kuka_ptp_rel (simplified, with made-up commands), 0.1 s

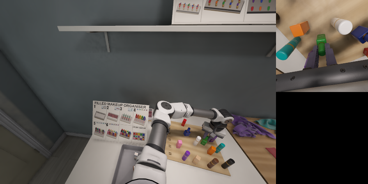R joints 8 88 100 78 90 80 120, 652 -435 81, 0 0 -100, 44 90 0, 17. Torso joints 683. Base. Camera 258 9 713, 82 8 -57, 10 -99 0

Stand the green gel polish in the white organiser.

PTP_REL {A1 -0.05, A2 0.20, A3 -0.14, A4 0.10, A5 -0.15, A6 0.17, A7 -0.03}
GRIP(0.0)
